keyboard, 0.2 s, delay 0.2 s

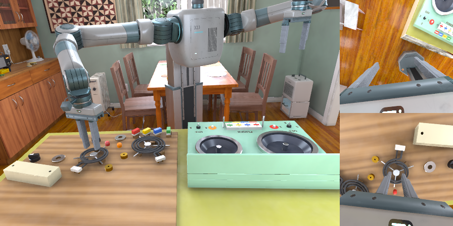R -321 438 730, 0 100 0, -94 0 33, 37. L 572 177 1095, 0 100 0, -89 0 -46, 128. Base. Camera 507, -2 40 92, 100 5 0

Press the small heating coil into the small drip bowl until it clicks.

R> f17 s2 k3 q1 j1
